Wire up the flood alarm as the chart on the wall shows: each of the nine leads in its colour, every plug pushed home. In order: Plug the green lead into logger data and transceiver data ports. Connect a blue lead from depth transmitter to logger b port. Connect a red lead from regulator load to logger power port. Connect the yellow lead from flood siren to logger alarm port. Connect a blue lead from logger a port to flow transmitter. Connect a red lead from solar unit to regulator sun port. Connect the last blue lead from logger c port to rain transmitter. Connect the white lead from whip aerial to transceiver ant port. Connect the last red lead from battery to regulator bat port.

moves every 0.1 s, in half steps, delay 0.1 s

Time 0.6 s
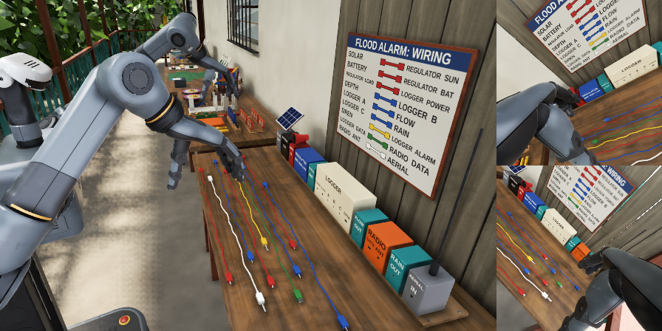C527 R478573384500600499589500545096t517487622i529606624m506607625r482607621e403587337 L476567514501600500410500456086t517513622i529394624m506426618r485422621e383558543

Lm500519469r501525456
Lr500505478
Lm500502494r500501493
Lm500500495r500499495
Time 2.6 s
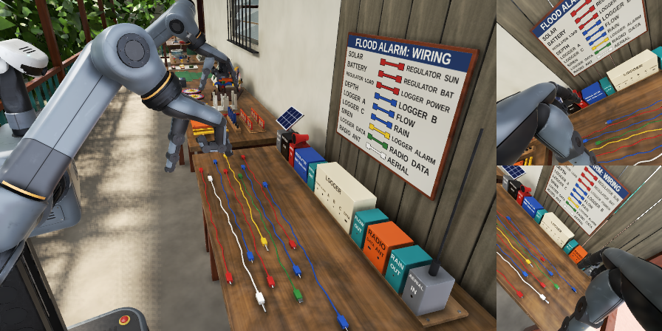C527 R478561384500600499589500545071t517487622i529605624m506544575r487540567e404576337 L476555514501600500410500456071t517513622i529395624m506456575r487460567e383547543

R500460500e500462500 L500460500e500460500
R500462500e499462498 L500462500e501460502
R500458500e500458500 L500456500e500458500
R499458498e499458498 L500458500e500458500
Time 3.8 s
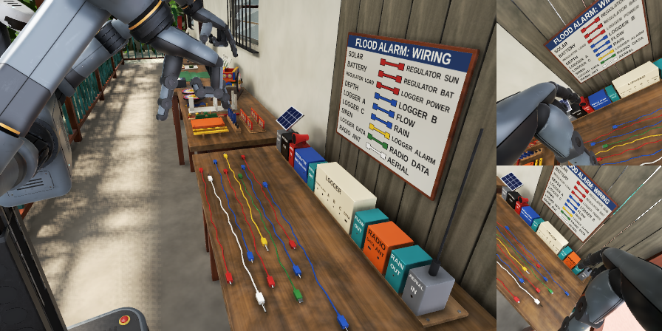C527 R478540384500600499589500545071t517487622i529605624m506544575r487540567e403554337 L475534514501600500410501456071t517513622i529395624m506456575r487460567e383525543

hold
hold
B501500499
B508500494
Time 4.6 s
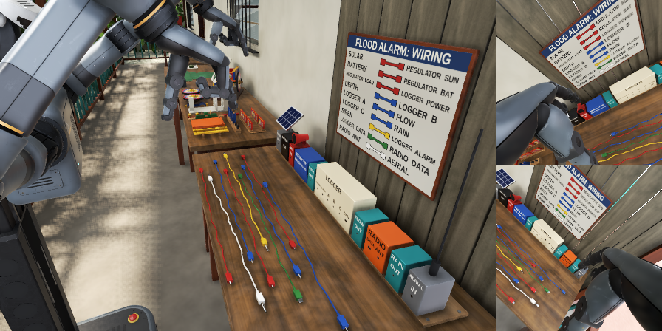C527 R482539380500600499592500540071t517487622i529605624m506544575r487540567e406554337 L487533510501600500408501461071t517513622i529395624m506456575r487460567e394525545

B559498455
B562497452
R497498497 L497496497 B563497452
B561497454
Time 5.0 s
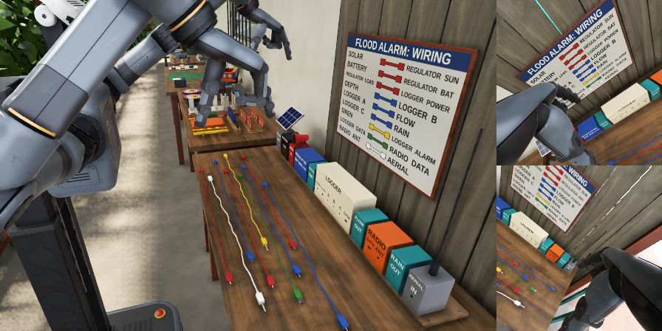C527 R497540371500600499596500527071t517487622i529605624m506544575r487540567e414554339 L520534499501600499403500474071t517513622i529395624m506456575r487460567e430525546

B555498459
B548498464
B539499471
B527499480
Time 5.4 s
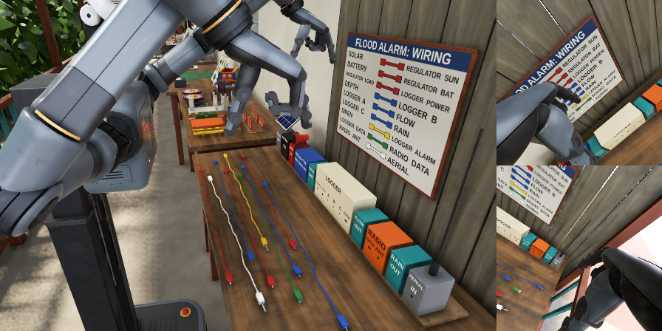C527 R509540361499600500599501515071t517487622i529605624m506544575r487540567e421554340 L548535485500600499401500486071t517513622i529395624m506456575r487460567e465525543

R490496502 B515499490
R493496503 L491496504
hold
L493496503
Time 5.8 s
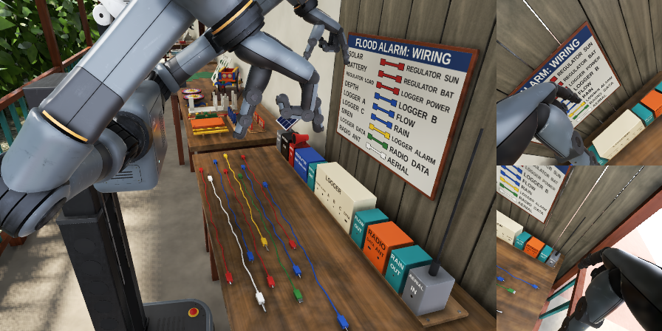C527 R511540359499600500599501512071t517487622i529605624m506544575r487540567e424554340 L553534482500600500401500489071t517513622i529395624m506456575r487460567e476525541

hold
hold
hold
hold
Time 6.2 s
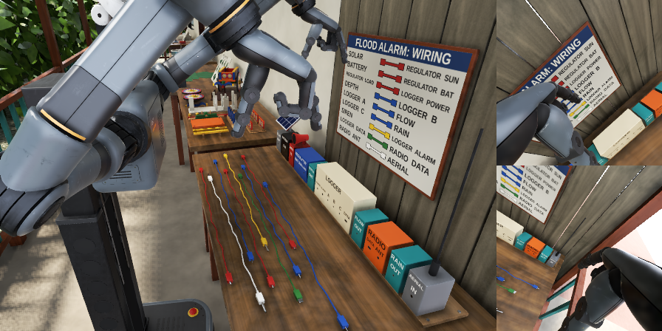C527 R511540359500600500599500512071t517487622i529605624m506544575r487540567e424554340 L553534482500600499401500489071t517513622i529395624m506456575r487460567e475525541

hold
hold
hold
L502502499 B500500500
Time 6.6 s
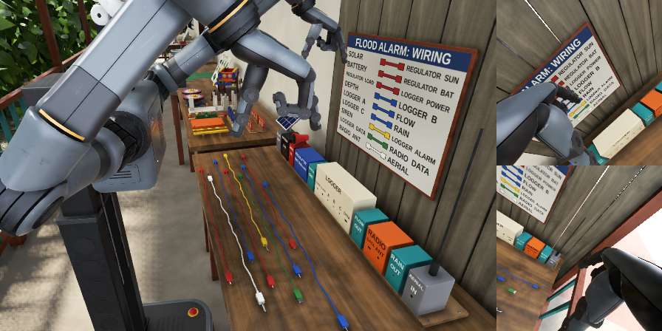C527 R510540359500600500599500512071t517487622i529605624m506544575r487540567e424554340 L552534482501600499401500489071t517513622i529395624m506456575r487460567e475525541

L503506497498502501500
L504514494495502502500
L504524489493504503500
L507534482488506503500
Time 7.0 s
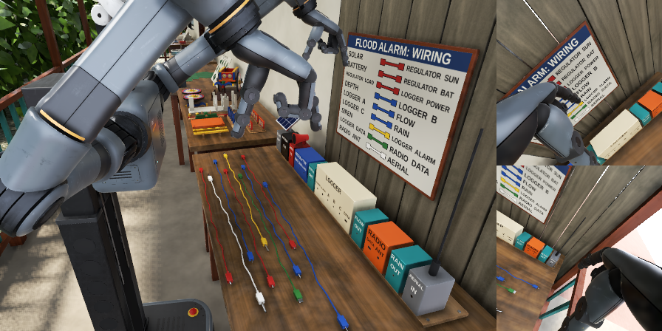C527 R511540359500600500599500512071t517487622i529605624m506544575r487540567e424554340 L553536481499600497401499490071t517513622i529395624m506456575r487460567e476526542

L509542476483508506500
L509550472479510507500
L508558468475510507500
L504562465471510509500
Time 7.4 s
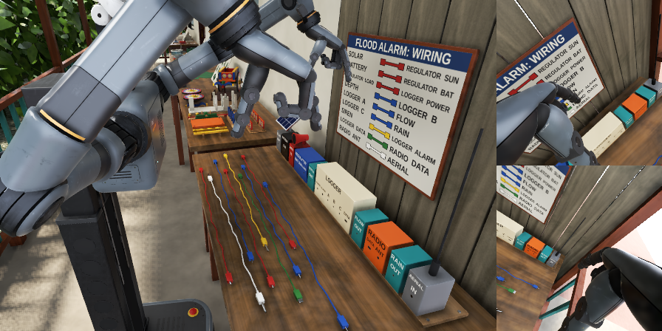C527 R511540359500600500599500512071t517487622i529605624m506544575r487540567e424554340 L555546475495599484400494497071t517513622i529395624m506456575r487460567e478532544

L501564462466510511500
L498566457460508514500
L494564457456506515500e508566527
L489562457452504515500
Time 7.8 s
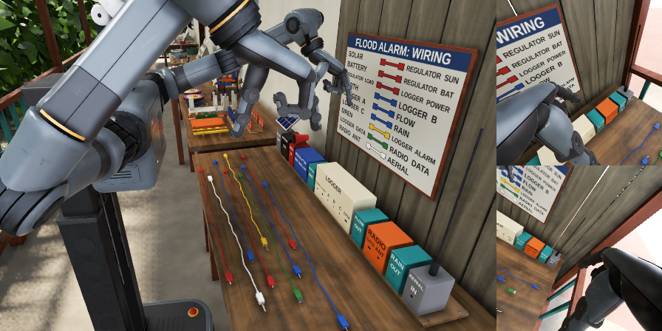C527 R511540359500600500599500512071t517487622i529605624m506544575r487540567e424554340 L555560465485590459401487506071t517513622i529395624m506456575r487460567e482545548

L487554457445498518500
L487546457437492522500
L488534459431486527500e491590528
L491520460423478533500e482596528
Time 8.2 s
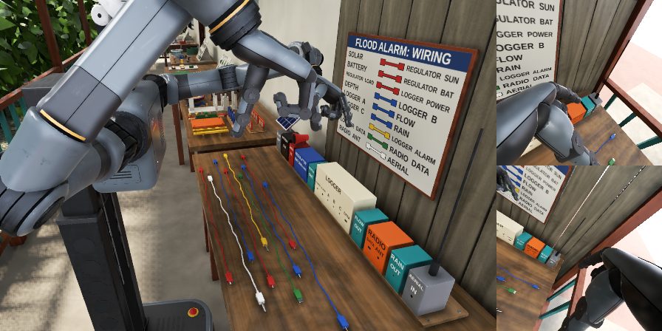C527 R511540359500600500599500512071t517487622i529605624m506544575r487540567e424554340 L552570455477562425403477511071t517513622i529395624m506456575r487460567e482562555

L497502469414470538500e476600524
L503488483409464545500e471598519
L508476503405462551500
L512474523401462558500
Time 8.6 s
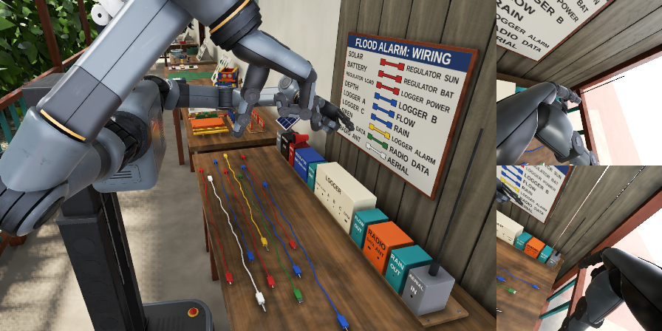C527 R511540359500600500599501512071t517487622i529605624m506544575r487540567e424554340 L553567449489498401411456511071t517513622i529395624m506456575r487460567e477582560

L516474545398462561500
L518480569396464562500
L516490589393466559500
L513508608389468556500e442586493
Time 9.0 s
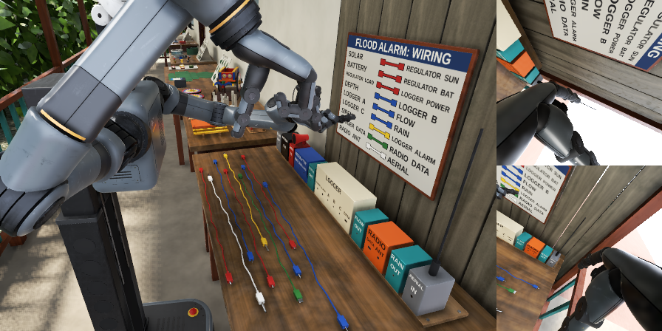C527 R511540359500600500599500512071t517487622i529605624m506544575r487540567e424554340 L558560463530433432430437532071t517513622i529395624m506456575r487460567e468599562

L507526624387468555500e438578493
L499542634386468549500e435570492
L487560642386466544500e432566491
L473576641387464537500e432560491
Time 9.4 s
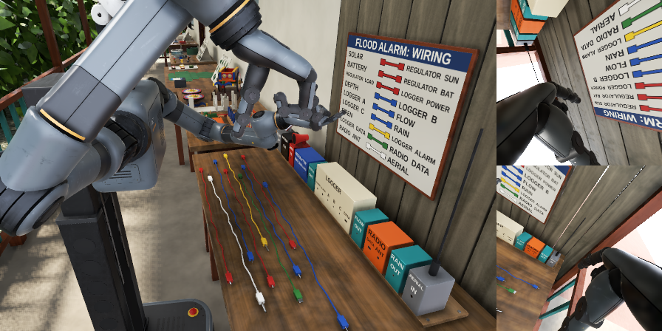C527 R511540359500600500599500512071t517487622i529605624m506544575r487540567e424554340 L560567493566425509439454565071t517513622i529395624m506456575r487460567e455615562

L459590634389462532500e432554489
L445596627395458525500e431546487
L432598618402456520500e430540485
L421600608406452516500e432534485
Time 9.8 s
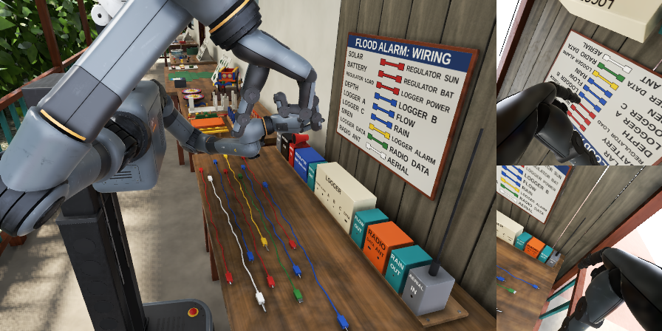C527 R511540359500600500599500512071t517487622i529605624m506544575r487540567e424554340 L549589525565474572425496566071t517513622i529395624m506456575r487460567e440626560

L414598591415450512500e438528484
L408592578424448508500e440524483
L405586567433448506500e443522481
L406574555441448505500e449516483
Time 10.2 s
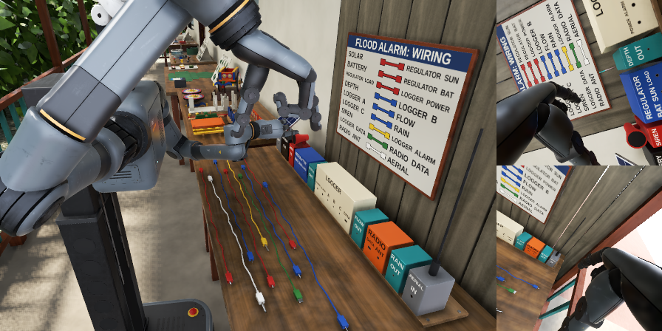C527 R511540359500600500599500512071t517487622i529605624m506544575r487540567e424554340 L528612544534528590407521529071t517513622i529395623m506456575r487460567e425633558

L408566544448448501500e453512484
L413556535456452500500e458510484
L420546527463456501500e463508486
L428538519470462502500e468506488
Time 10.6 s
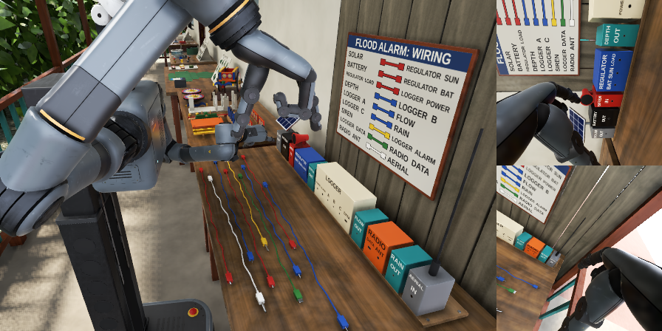C527 R511540359500600500599500512071t517487622i529605624m506544575r487540567e424554340 L507627553504560580404524486071t517513622i529395623m506456575r487460567e413635555

L439530514477466502500e474504490
L450522511482472499500e481504491
L462514508487478499500e486502493
L474510505492484501500e491502495
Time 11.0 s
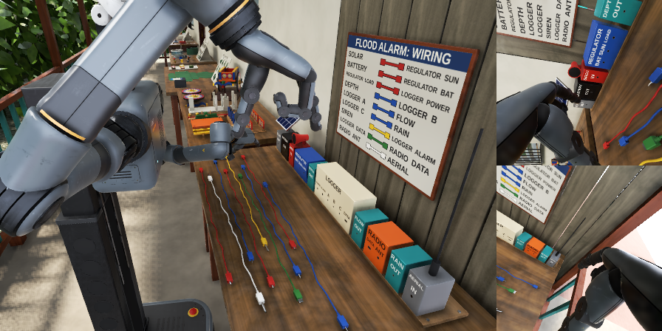C527 R511540359500600500599500512071t517487622i529605624m506544575r487540567e424554340 L493634555487573568410520461071t517513622i529395623m506456575r487460567e406636553

L487506501e497500497
L496502500
L500500500500500500500
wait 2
R500520496497500499500t500503501i499492501 L500502500t500497501i499508502
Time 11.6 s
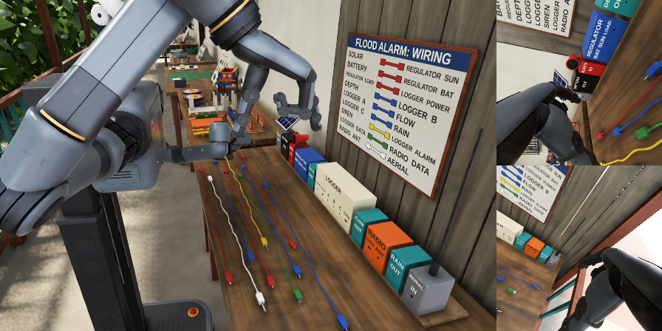C527 R511540359500600500599500512071t517487622i529605624m506544575r487540567e424554340 L490635555483574565412519455071t517513622i529395623m506456575r487460567e405636552

R502542490495502498500t500508502i499486502 L500504500t500492502i499514502e493506485
R504564485493502499500t500512502i499484501 L500506500t500488502i499515501e490510478
R507578482492502497500t500511501i499487500 L499508498t500489501i499511500e490508478
R508590479489502496500t500511500i499489500 L500510500t500489500i499510500e489506481
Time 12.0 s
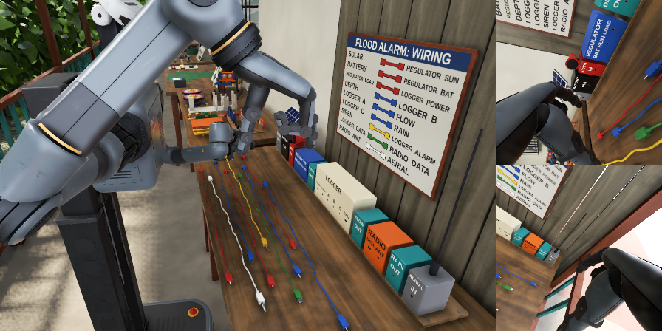C527 R511548357500600496599500512057t517495624i528592625m506544575r487540567e421558339 L490636555483574565412519455057t517505624i528408625m506456575r487460567e404637550

R505596478488502497500t500509500i499488500 L500510500t500491500i499511500e489504481
R505598478488504497500t500510500i499488500e466552502 L500510500t500490500i499511500e489504481
R508600479489504496500t500510500i499488500e467550504 L500510500t500490500i499511500e489504481
R508600479489502496500t500509500i499490500e464542507 L500512500t500491500i499512500
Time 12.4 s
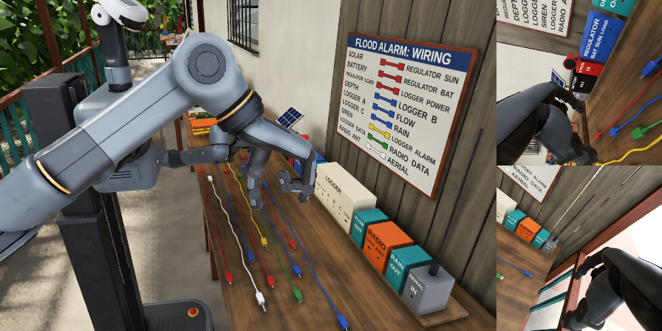C527 R513568352503599488600498509037t517507624i526577625m506544575r487540567e412567339 L490638555483574565412519455038t517493624i526421625m506456575r487460567e401638545

R507600477488502497500t500508500i500495500e471546509 L500514500t500492500i500506500
R506598480488502497500t500508500i500496500e474544510 L500516500499498498500t500492500i500506500
R506598480489502496500t500510500e470530511 L500516500t500491500
R507602477489504496500t500502499i500496499e474532511 L500516500500500500500t500499499i500505499
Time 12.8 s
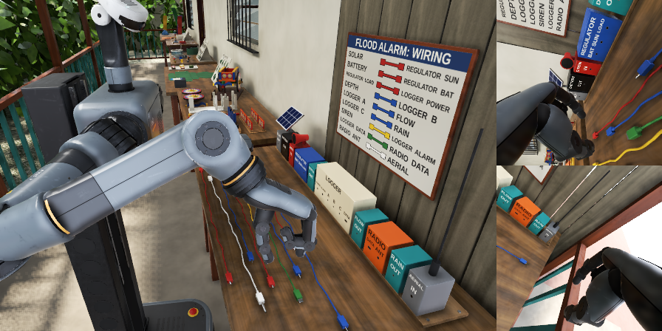C527 R515590347505598479600496508022t517517624i525568625m506544575r487540567e406577341 L490641555483574565413519455022t517483624i525431625m506456575r487460567e400639544

R507602482487504495500t501511497i499488496m500500498r500501498e482544513 L500516500t500490497i499512496m500500498r500500498
R511600491487502495500t500504500i500501500m500499500r500501500 L500518500t500496500i500499500m500501500r500500499
R514598502488502497500t500506499i500497499m500500499r500500499 L500518500t500494499i500503499m500500499
R513598518488504497500t500509498i499494498m500500497r500500497 L501516502t501490498i500506498m500500497r500500498
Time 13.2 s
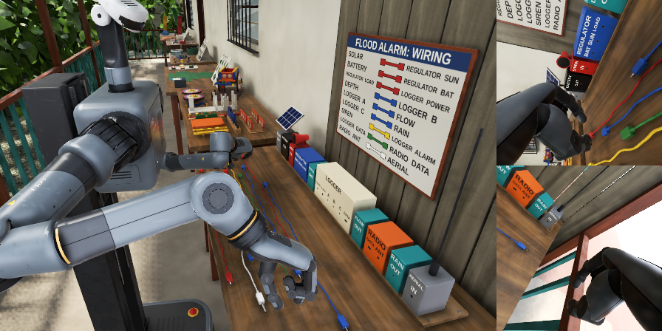C527 R517612343508595471600494506008t518527622i525560623m506544574r487541566e401584343 L490644555483574565413519455009t517474622i525440623m506456574r487460566e398639544

R516594535487504495500t499499500i500502500m500500501r500500501 L501516502t499501501i500497501m500500501r500500501
R520584555486504493500i501507502 L500516500t499503501
R522572569484504494500 L500516500i501492502
R521558581482504495500 L500514500
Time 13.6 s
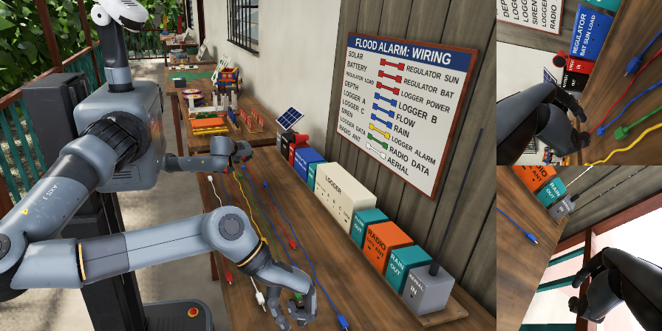C527 R520632350509592461600491504008t517529623i525562624m506543574r487540566e404589343 L491648555483574565413519455009t517472623i525437624m506457574r487460566e397638544

R520550589482502495500 L500514500
R520542594484502494500 L500512500
R518540595484504494500 L500512500
R519538597482504495500 L500510500
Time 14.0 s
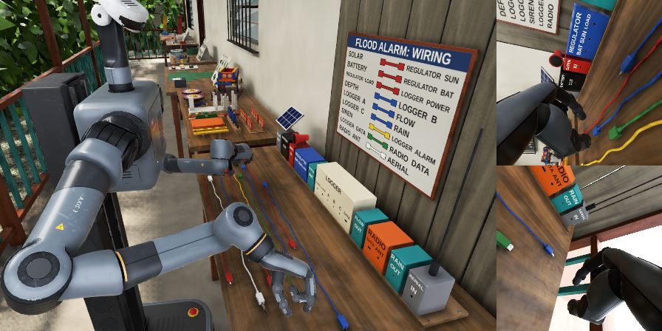C527 R524643368512585449599488503012t516526623i525566625m506544575r487541567e418598344 L491651555483574565413519455012t517474623i525434625m506457575r487460567e396638544

R519538597483504497500 L500510500
R519536590485502496500 L500508500
R514532581488502497500 L500508500
R512524565490502498500 L498506501
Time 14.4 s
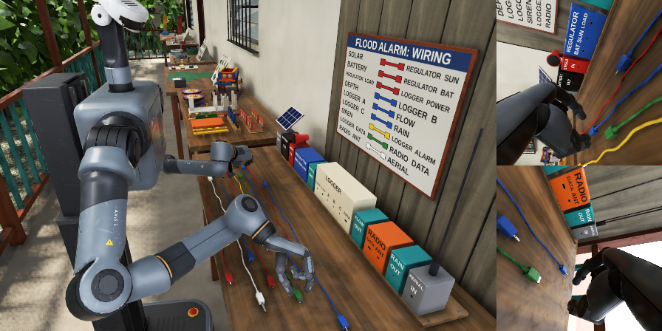C527 R528651388514577438599483501012t516526623i525566625m506544575r487541567e434614353 L491653555483574565413519455012t517474623i525434625m506457575r487460567e395638543

R508516547493500499500 L498506501
R504508524497500499500
R501504508
hold
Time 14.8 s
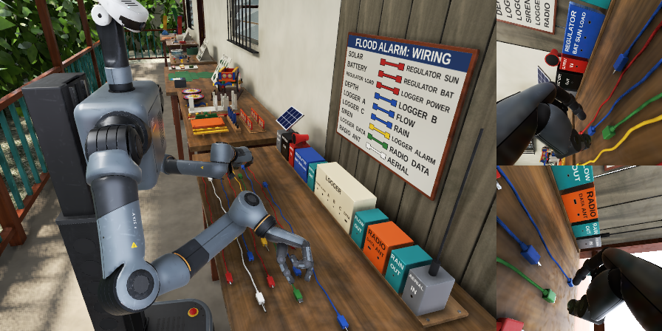C527 R530654399514573434598482501012t516526623i525566625m506544575r487541567e441621361 L490654555483574565413519455012t517474623i525434625m506457575r487460567e395638544

hold
hold
hold
R497516499500498500500 L499518503501498502500
R495534498 L498536505503498503500
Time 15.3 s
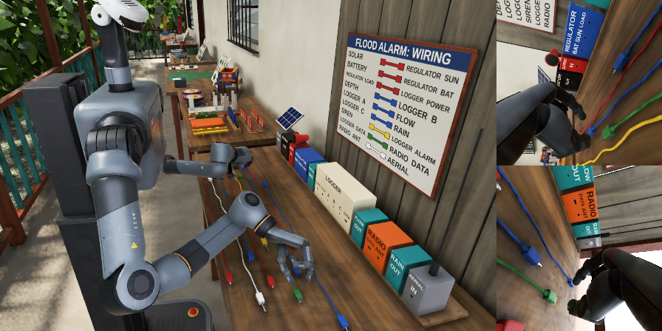C527 R530655399514574434598482501012t516526623i525566625m506544575r487541567e441621361 L490654555483574565413519455012t517474623i525434625m506457575r487460567e395638544

R493542499500498500500 L498544505
R496542500500498500500 L499544503501498502500
R498536501 L499536503
R500526500 L500526500
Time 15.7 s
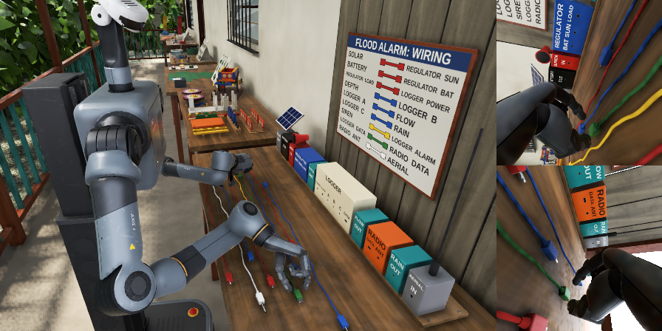C527 R529663398515573434598482503012t516526623i525566625m506544575r487541567e439622362 L490663556480573566413518454012t517474623i525434625m506457575r487460567e394638543

R500514500 L500514500
Rt501500501
L501504502t502500501
Rt502499501 Lt502501501
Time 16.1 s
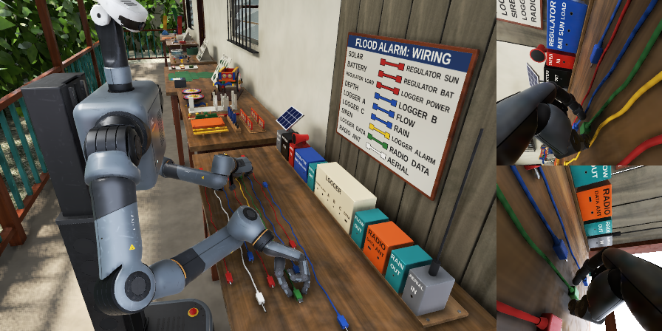C527 R529666398516574434598482503011t515527623i525566625m506544575r487541567e439623363 L490666556480573566413518454012t515473623i525434625m506457575r487460567e394638543

Rt502502500i500498500 Lt502498500i500502500
Rt502505500i500495500 Lt502495500i500504500
Li500504500
Ri500495500 Lt502495500i500505500
Rt502505500i500495500 Lt502495500i500505500
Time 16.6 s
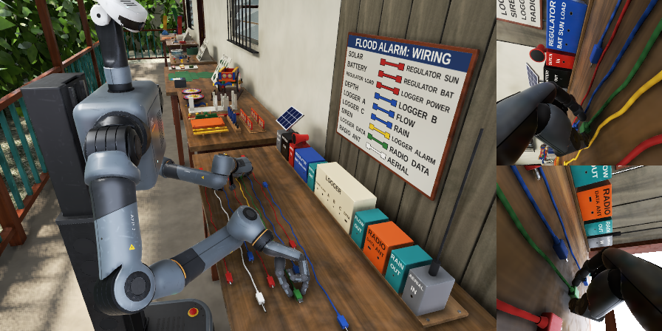C527 R529666398515574434598482503007t515530623i525563625m506544575r487541567e439623363 L490666556480573566413518454007t515471624i525437625m506457575r487460567e394638543

Rt501504500i499494500 Lt501495500i499505500
Rt501500500i500497500 Lt501500500
Rt501504499i499494498m500500499r500500499 Lt501496499i499505498m500500499r500500499
Rt501510497i499489496m500500497r500500497 Lt502491497i499510496m500500497r500500497
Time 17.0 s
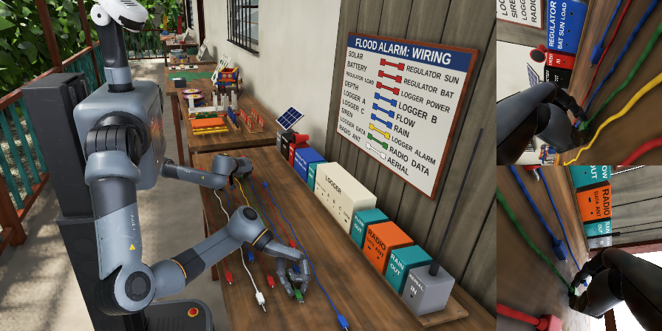C527 R529666399516574434598481503003t516532624i525561626m506544575r487541567e439623363 L490666556480573566413518454004t516468624i525440626m506457575r487460567e394638543

Rt502513496i499486494 Lt502486496i499513495
R497502499m500500497r500500497 L500500500m500500497r500500497
R496490502t503513496i499485494m500500497r500500497e505494496 L500488496i499513495m500500497r500500497e503498507
R496476506i499486495m500500497r500500497e508492494 L501474493m500500497r500500497
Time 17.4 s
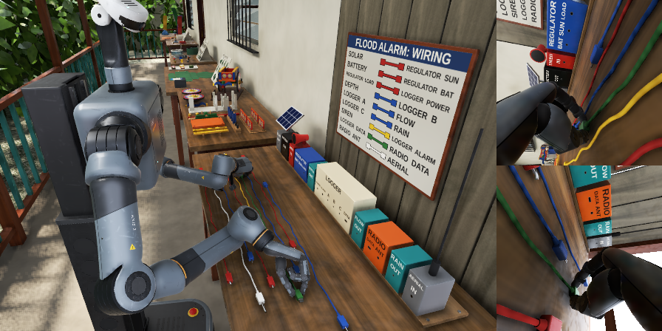C527 R529666398516574434598481503001t515534623i525559625m506544572r487541564e439623362 L490666556480573566413518454001t515466623i525441625m506456572r487460564e394638543

R500464509t503509498i499490497m500500497r500500497 L503466492t503492498i499509497m500500497r500500497
R500466509t503506499i500493498m500500497r500500497 L501468493t503495499i500506498m500500497r500500497
R498478505m500500497 L500478496m500500497r500499498
Rm500500497r500501498
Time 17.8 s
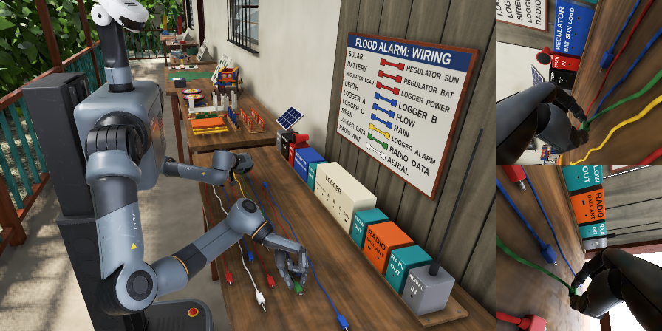C527 R529660400516574434598482503002t515533623i525559625m506544568r487541560e440622362 L491660555480573566413518454002t515467623i525441625m506456568r487460560e396638543

Rm500501498 Lm500499498r500498499
hold
R503500501500498500500t502508498 L504500498500502500500t502493498i500507498
R511500504500486500500t502509497i499491497r500501499 L520500495500508500500t502492498i499508498m500500499
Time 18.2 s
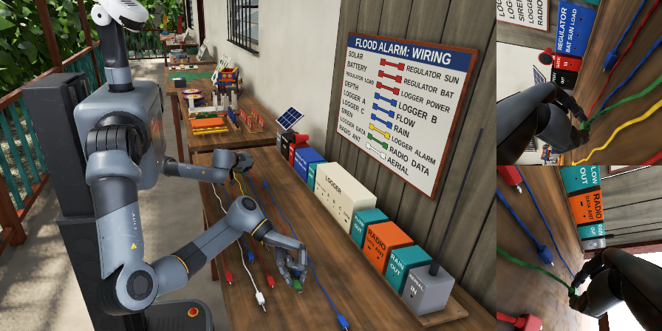C527 R529659400516574434598482503003t516533624i525559625m506545565r487542558e440622362 L491659555480573566413518454003t516467624i525440625m506455565r487458558e396638543

R520500506500474500500m500500499 L538500492500514500500i499509497r500500499
R525500506500468500500r500501499 L560500486500522500500m500500499
R527500506500466500500t502511497i499489496 L574500480500528500500m500500499
R527500507500464500500t503512497i499487496m500500499r500500499 L580498464500534500500t502491498
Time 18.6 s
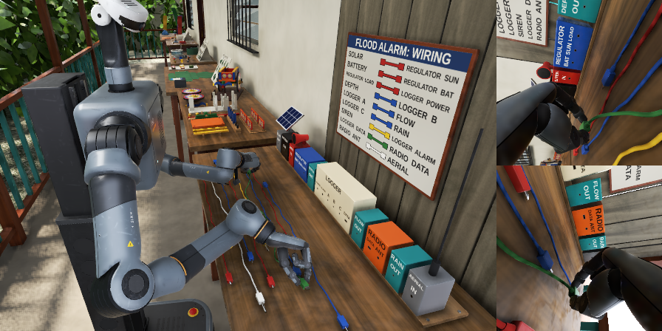C527 R533659402528573438596482522002t515533623i525559625m506545564r486543557e440618358 L501659553488573568408518465003t516467624i525441625m506455564r487458557e401639544

R527500507500464500500t503514496i499485495 L579498447500536500500t502489497i499511496
R527500506503466501500t504516495i499484493 L565496429499536498500t503487496i499512495e544500505
R526500504503466501500t504518494i499482492 L552494415499538498500t503485495i499514494r500499499e536498502
R526500504500466500500t505519494 L540494408500538500500t504484495i499516494e531500497
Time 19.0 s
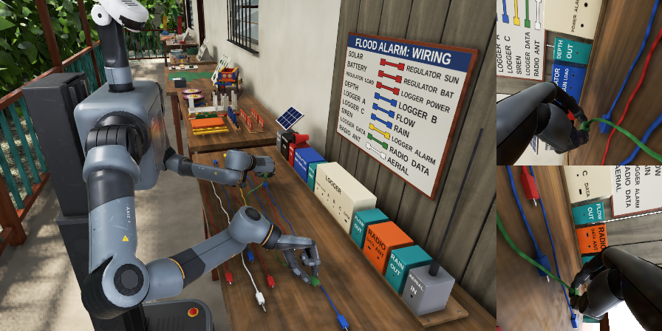C527 R540659404542574447587483546001t515533623i525558625m506545564r486543556e440611352 L517658540506573568402518490002t515467623i525441625m506455564r486458557e411639546

R527500506500466500500 L536494405498538501500t504482494i499517493e532502492
R527500507502466499500 L534494404497536499500e532502492
R526498510502466499500 L534492406497536499500
R525496511500466500500 L537492407498538501500t505483494
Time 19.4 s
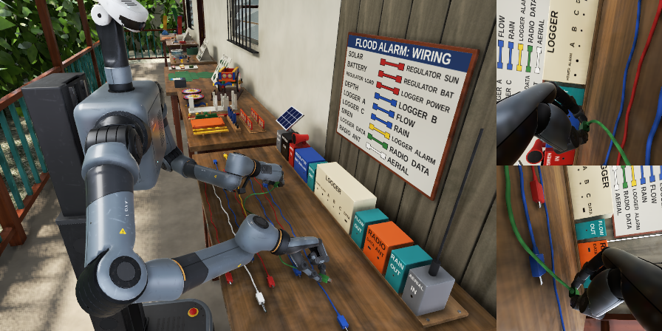C527 R546659406554574460573483566001t514534623i524558625m506545564r486543556e442604348 L527657520524573564403518517001t514466623i525441625m506455564r486457556e419639544

R523494512500466500500 L541490410500538500500
R522494514503466501500 L541490411499536498500
R521492517503466501500 L544488412497536499500
R519490518500466500500 L547488415498538501500
